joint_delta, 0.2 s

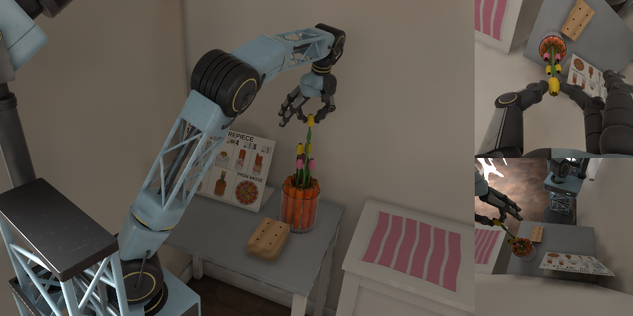R joints 27 26 34 74 -6 77 -130, 789 -12 1216, 13 16 -98, -70 71 2, 17, tips 0 -21 176, 30 98 175, 0 19 178, -30 95 176. Torso joints 414. Base. Camera -316 -678 1806, 64 57 -51, 68 -74 2

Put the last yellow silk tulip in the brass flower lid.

R504503498541499457498485t500508497i500500500m500488496
